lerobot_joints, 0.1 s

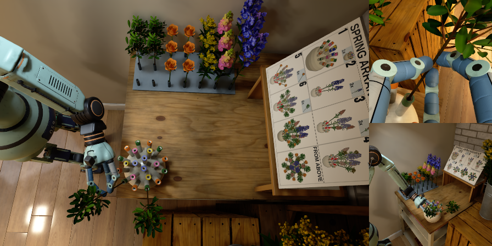R joints 11 12 131 77 -57 97, 387 -290 191, 26 -89 -38, -86 -3 -52, 8, tips 0 -6 143, 12 9 148, -13 10 147. Torso joints 204. Base. Camera 589 -324 955, 4 32 -95, 100 1 4
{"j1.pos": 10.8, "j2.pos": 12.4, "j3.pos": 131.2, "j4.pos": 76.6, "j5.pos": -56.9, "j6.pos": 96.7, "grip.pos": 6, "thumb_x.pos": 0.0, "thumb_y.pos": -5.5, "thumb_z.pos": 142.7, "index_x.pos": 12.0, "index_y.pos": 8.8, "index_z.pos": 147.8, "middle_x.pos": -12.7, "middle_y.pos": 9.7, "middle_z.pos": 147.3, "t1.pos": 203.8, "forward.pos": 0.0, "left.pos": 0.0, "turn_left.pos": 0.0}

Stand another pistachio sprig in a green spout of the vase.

{"j1.pos": 10.4, "j2.pos": 13.1, "j3.pos": 131.0, "j4.pos": 76.5, "j5.pos": -57.3, "j6.pos": 97.4, "grip.pos": 0, "thumb_x.pos": 0.0, "thumb_y.pos": 4.4, "thumb_z.pos": 136.8, "index_x.pos": 9.4, "index_y.pos": 1.9, "index_z.pos": 145.4, "middle_x.pos": -10.4, "middle_y.pos": 2.3, "middle_z.pos": 144.9, "t1.pos": 203.8, "forward.pos": 0.0, "left.pos": -0.1, "turn_left.pos": 0.0}
